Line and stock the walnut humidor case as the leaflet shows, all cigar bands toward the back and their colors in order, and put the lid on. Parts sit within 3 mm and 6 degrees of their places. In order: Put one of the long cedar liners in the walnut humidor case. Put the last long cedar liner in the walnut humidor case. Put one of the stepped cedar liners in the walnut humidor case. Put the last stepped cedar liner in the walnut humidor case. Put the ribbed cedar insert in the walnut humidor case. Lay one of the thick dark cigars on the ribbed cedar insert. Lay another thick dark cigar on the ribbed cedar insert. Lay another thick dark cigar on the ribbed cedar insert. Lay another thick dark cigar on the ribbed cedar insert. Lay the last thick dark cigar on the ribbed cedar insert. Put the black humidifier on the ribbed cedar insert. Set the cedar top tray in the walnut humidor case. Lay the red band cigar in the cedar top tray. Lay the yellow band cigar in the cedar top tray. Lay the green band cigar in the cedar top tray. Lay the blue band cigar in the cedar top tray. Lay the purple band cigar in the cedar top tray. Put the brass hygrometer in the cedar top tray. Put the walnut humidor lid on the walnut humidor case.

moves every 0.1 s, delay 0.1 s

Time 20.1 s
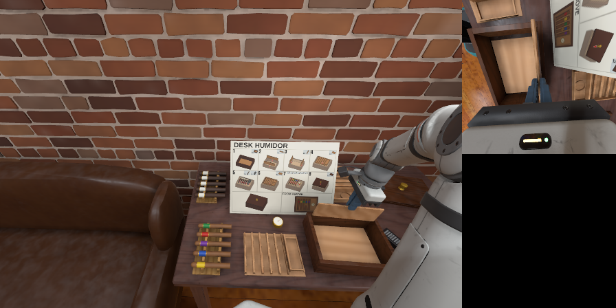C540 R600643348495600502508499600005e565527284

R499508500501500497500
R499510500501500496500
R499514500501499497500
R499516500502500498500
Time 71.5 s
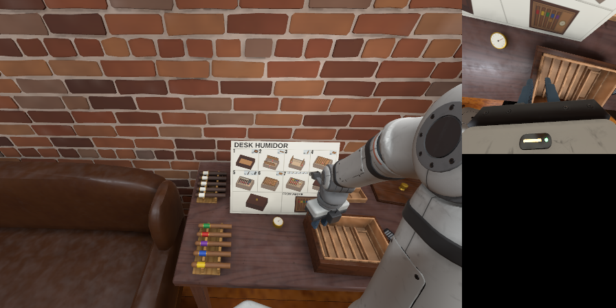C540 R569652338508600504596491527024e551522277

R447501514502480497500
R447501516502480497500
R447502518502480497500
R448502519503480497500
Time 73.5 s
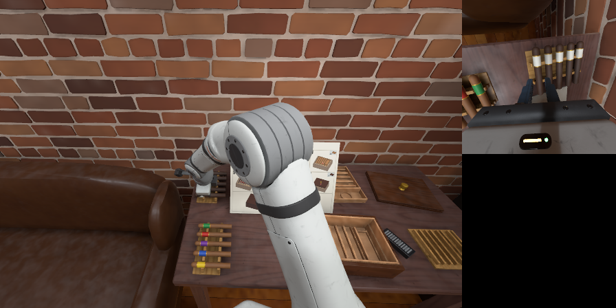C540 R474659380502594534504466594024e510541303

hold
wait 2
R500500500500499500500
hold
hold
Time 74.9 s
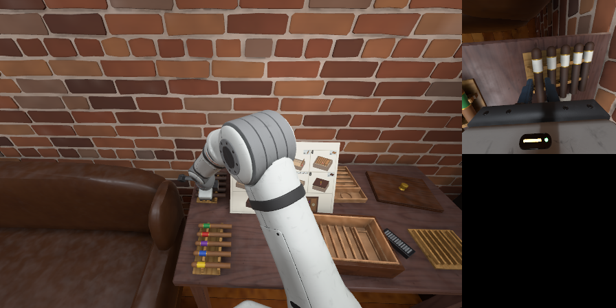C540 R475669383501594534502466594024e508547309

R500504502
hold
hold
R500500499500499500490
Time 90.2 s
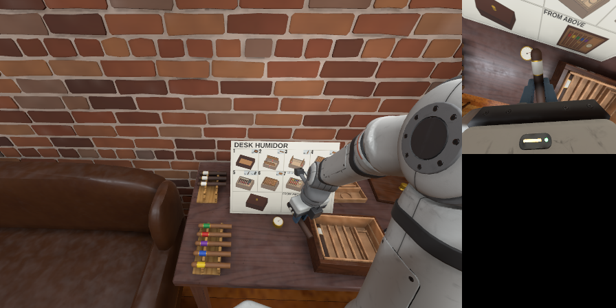C540 R559652341495600508595502530019e550522277

R548501482494519505500
R541501485495516504500
R531501488496512503500
R521501492497509502500
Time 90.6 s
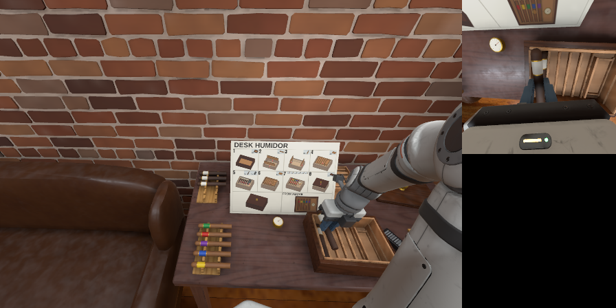C540 R579652334488599503599512502019e559523278

R513500496498505501500
R506500498499502500500
hold
hold
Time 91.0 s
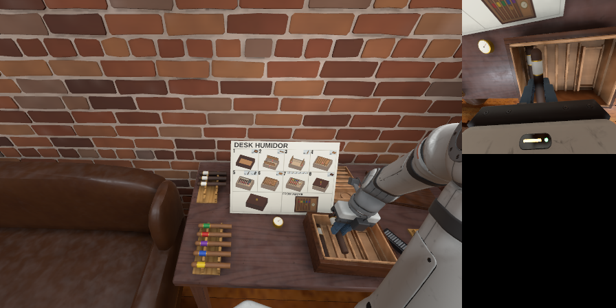C540 R585653331486599501599514492019e562524278

hold
hold
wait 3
R500509500
R500519500
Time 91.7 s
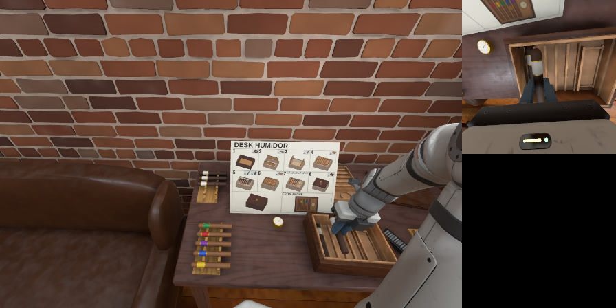C540 R585653331487599501599513492019e562524278

R500525500
R500525499
R500521499
R500516500
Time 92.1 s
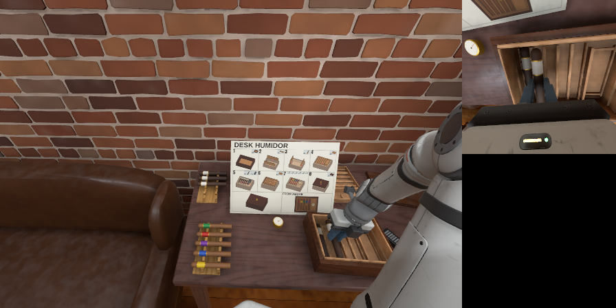C540 R585663331486599501599514492019e566528285

R499512500
R499509500
R500505500
hold
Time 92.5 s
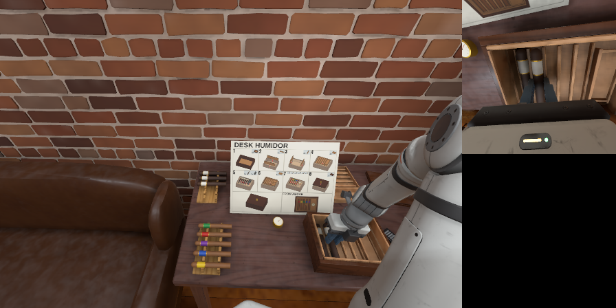C540 R585668331486599501599514492019e569530289

hold
R500500500500500500510
R500500500500500500503
hold
hold
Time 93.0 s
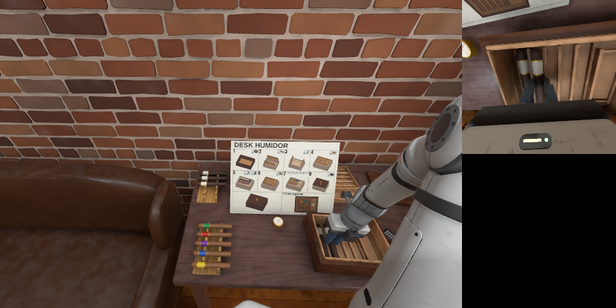C540 R585668331487599501599514492022e569530290

hold
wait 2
R500494500
R500486500
R500475499
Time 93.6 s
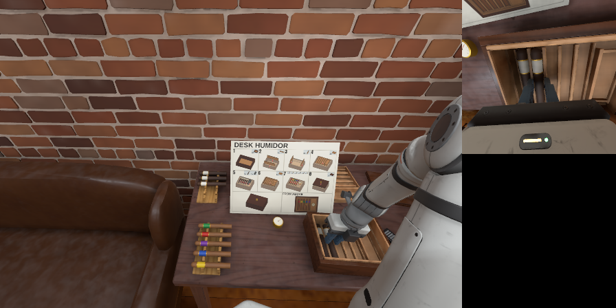C540 R585668331486599501599514492022e568530289

R500468500
R497469501500501500500
R491475503500503501503
R481485508501507501500
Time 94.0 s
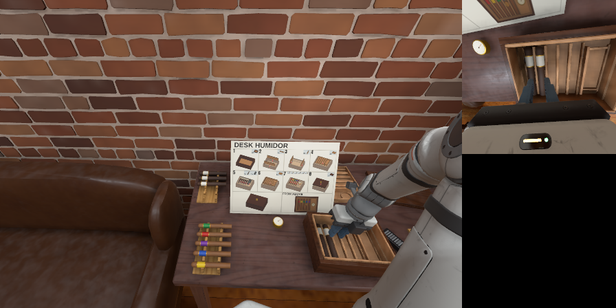C540 R585655331487599501599513492022e563525280

R470493512501512501500
R459499516502516502500
R452501519503519502500
R449501520503520502500
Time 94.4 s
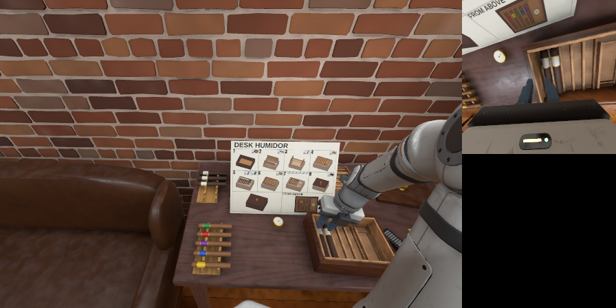C540 R572651336485599505596515476025e557523277

R448501521503520503500
R448501521502520503500
R448501521502520503500
R448501521503520503500
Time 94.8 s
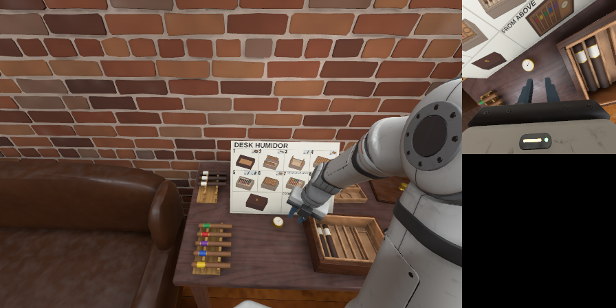C540 R550652345486598513584519449025e549523279

R449501520503521503500
R449501520503521503500
R448501521503520502500
R448501521503520502500
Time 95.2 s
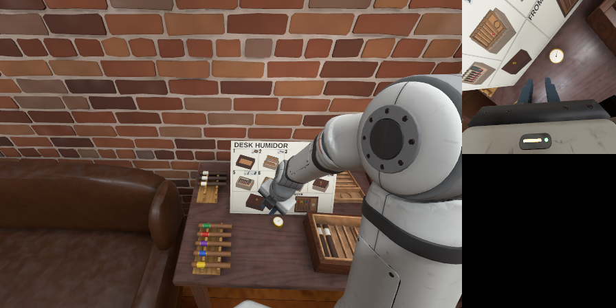C540 R528652354487597521564524427025e541524282

R449501521503520503500
R449501521503521503500
R449501521503521502500
R449501521503520502500
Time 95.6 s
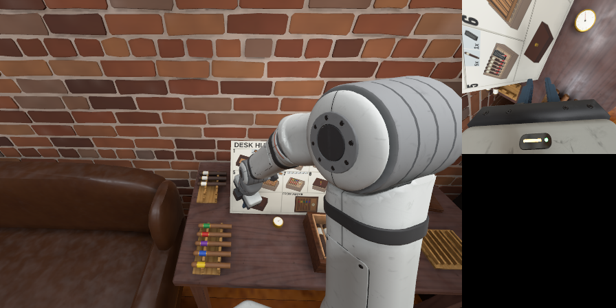C540 R506653363492596527538528412025e531527288

R450501521503520503500
R454501522503519503500
R459501524503517502500
R471500531502512502500
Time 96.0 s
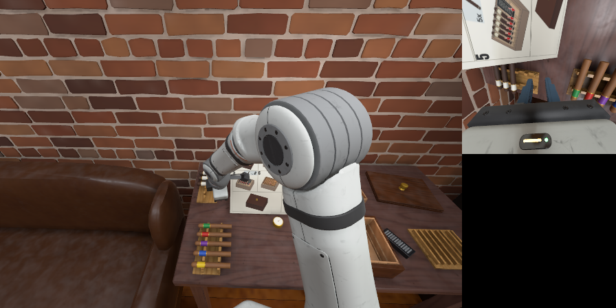C540 R484653372498595532510532406025e519533295

R483500538501507501500
R494502541
R499505539501501501500
R501510530
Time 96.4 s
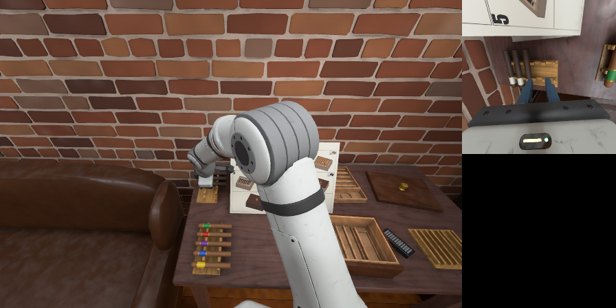C540 R476654387501594534498534406025e512541304

R501514519
R500512510
R500508505
R500503502500500500500
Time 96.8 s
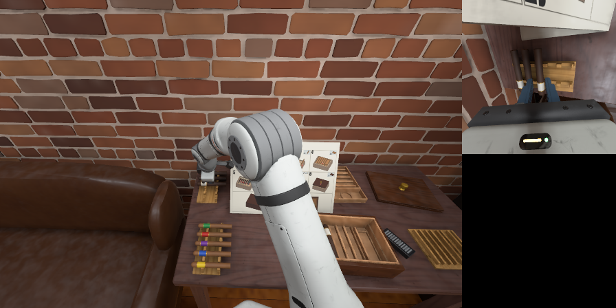C540 R476659396501594534498534406025e511547311

R500501500
hold
hold
hold
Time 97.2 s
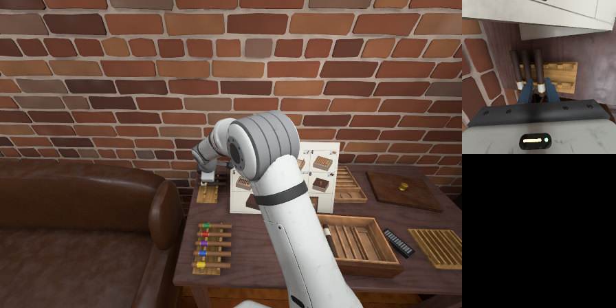C540 R476660397501594534498534406025e511548312

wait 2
R498510502
R497520505
R498523507
R499519506
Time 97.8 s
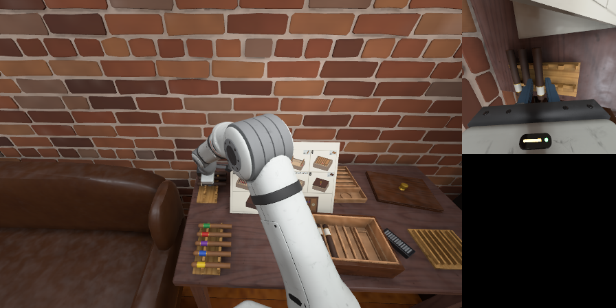C540 R475666398501594534498534406025e510551314

R500514505
R500511504
R500506502
hold
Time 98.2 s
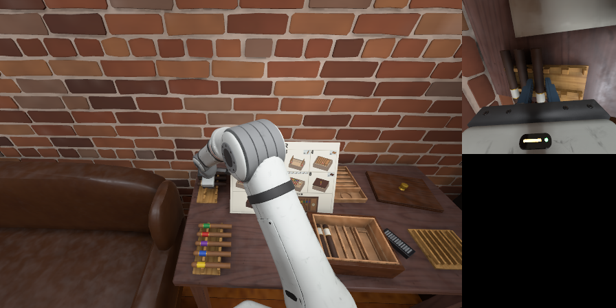C540 R475672400501594534498534406025e508555318

hold
R500499500500500500489
hold
R500500500
hold
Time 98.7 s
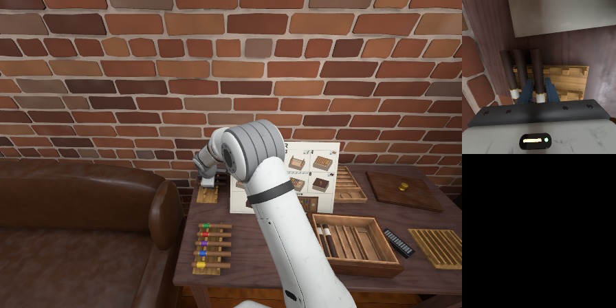C540 R475672401501594534498534406020e508556318

hold
hold
R500491496500500500494
R499481493
R496469489
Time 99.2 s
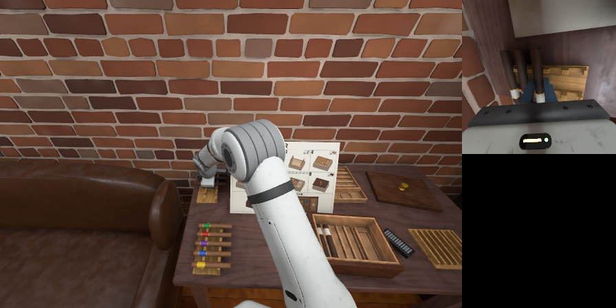C540 R475671400501594534498534406019e508555317

R493464487
R493463489
R495466491
R497476489
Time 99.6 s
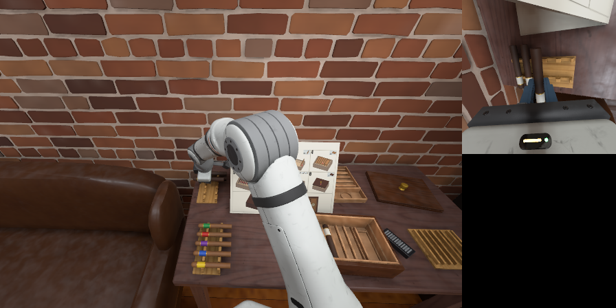C540 R473656395501594534498534406019e510546310

R498487484
R499495473
R501499463500501500500
R508500460499503501500
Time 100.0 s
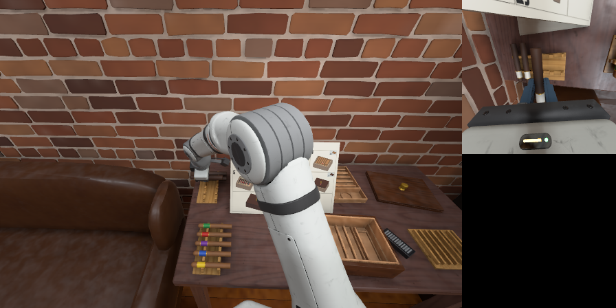C540 R472649387501594534498534406019e511540303

R517500464498506502500
R530501471497511503500
R542501476496516503500
R549501480495518504500
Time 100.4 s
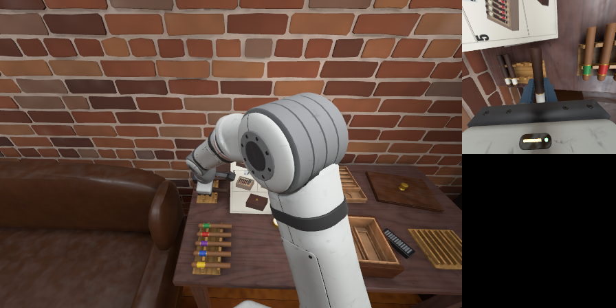C540 R479649372501595532488532406019e516533294

R551501481495519505500
R552501481495520505500
R552502481495520504500
R552502481495519504500
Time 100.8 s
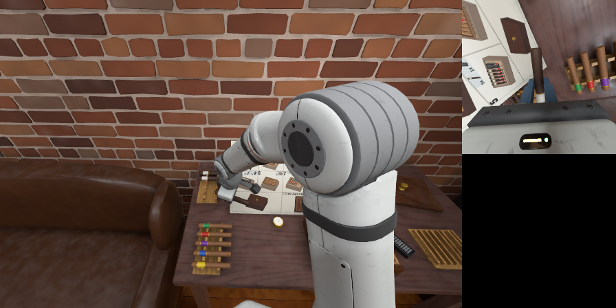C540 R501650364502597525459524412019e527528288

R552501481496519504500
R552501481496520504500
R552501481495520505500
R551501482495519505500
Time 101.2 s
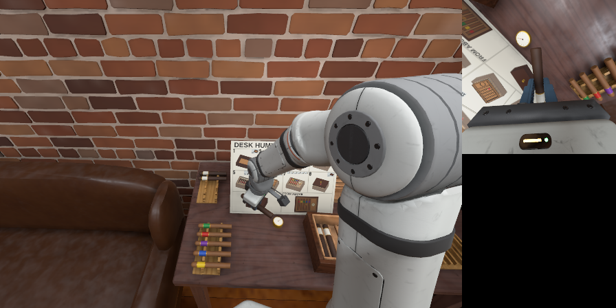C540 R523651355502598518434515427019e536524283

R551501482495519504500
R551502481495519504500
R552502481495519504500
R552501482496519504500
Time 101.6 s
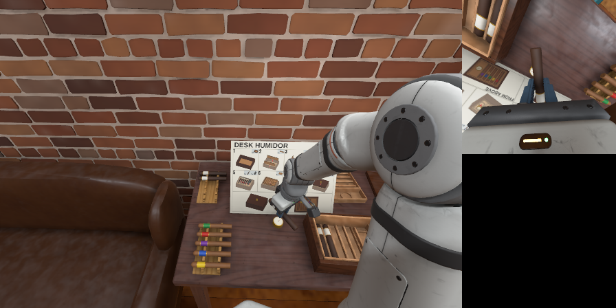C540 R546651347498599511415504448019e545523280

R551500482496520504500
R551501482495520504500
R552501482495519504500
R551501483495518504500
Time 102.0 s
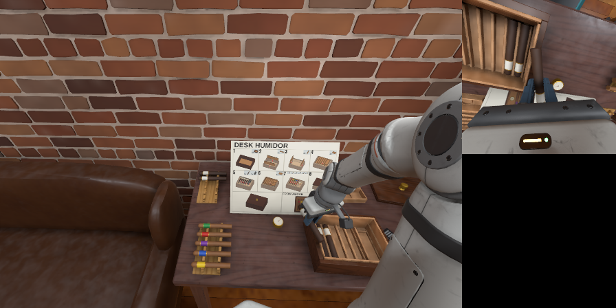C540 R568652339493600506403494476019e554523278

R547501484495517504500
R537501487496514503500
R527501491497510502500
R517500495498506501500
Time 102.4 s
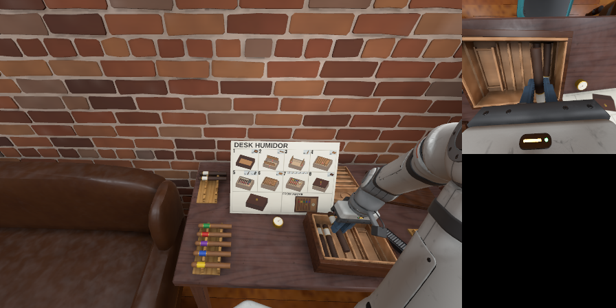C540 R587652332487599502401487501019e562524278

R510500498499503500500
R504500499
hold
R500500500500500500500
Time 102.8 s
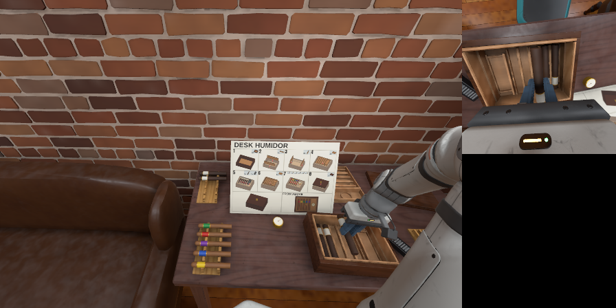C540 R593653331486599501401486507019e565525279

hold
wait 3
R500509500
R500519500
R500525501
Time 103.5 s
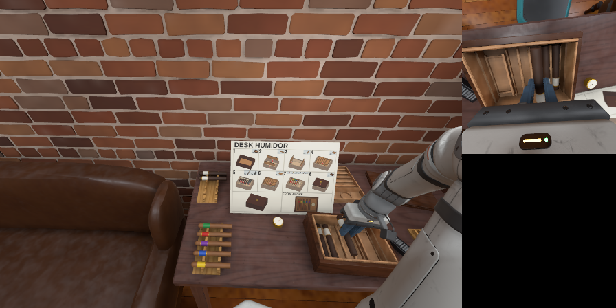C540 R593655331486599501401486507019e566526280

R500524501
R500521500
R500516500
R500512500
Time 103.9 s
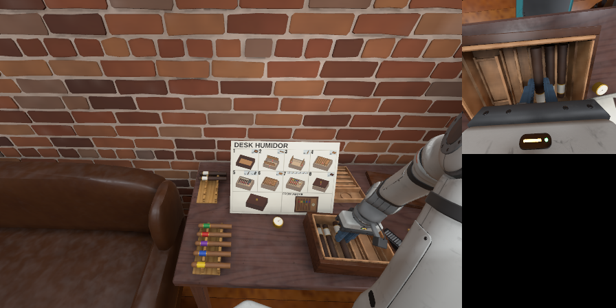C540 R593665331486599501401486507019e571529286

R500509500
hold
hold
hold
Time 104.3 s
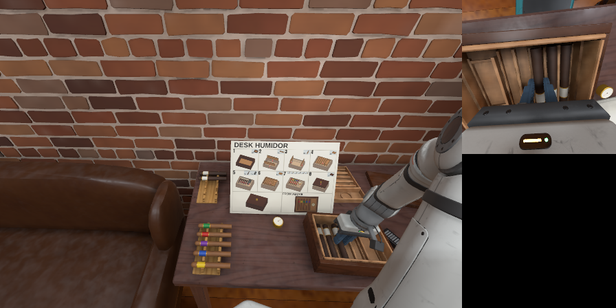C540 R593668331486599501401486507019e573531289

R500500500500500500510
R500500500500500500503
hold
hold
hold
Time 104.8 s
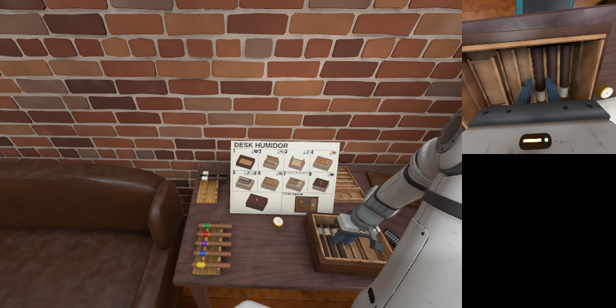C540 R593668331486599501401486507023e573531289

hold
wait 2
R500493500
R500485500
R500475500
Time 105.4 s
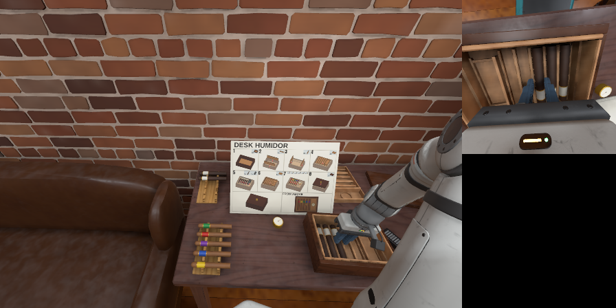C540 R593666331486599501401486507022e572531288

R499469500
R496470501500499500500
R491476502501497499500
R481485506502493498500
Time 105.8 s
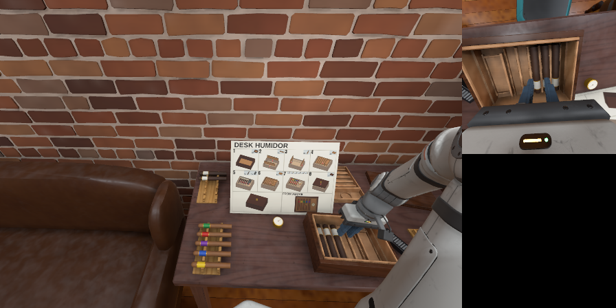C540 R591654331487599502401487506022e566526281

R470494510503488497500
R460499514504484495500
R453501517505482494500
R449501517505480494500
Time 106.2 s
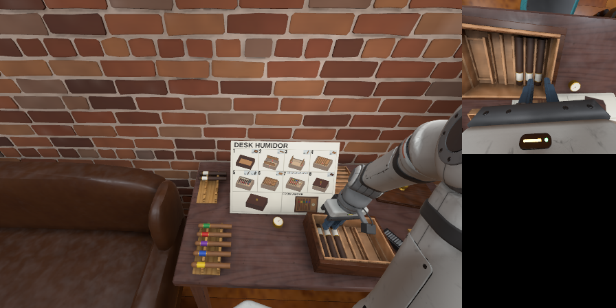C540 R577652336493600504401493486022e558523277

R449501518506480495500
R449501518506480495500
R449501518506480495500
R448501518506480495500
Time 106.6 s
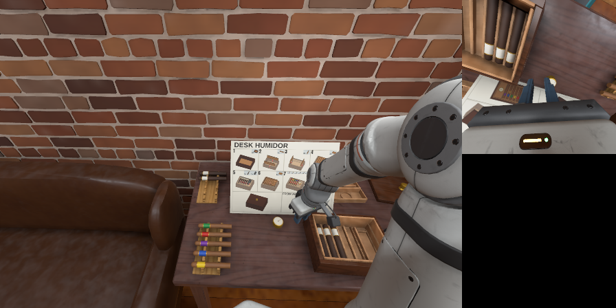C540 R555652344499599511410504457022e549522278

R448502519506480494500
R448502519506480494500
R448501519505480495500
R449500518505480495500
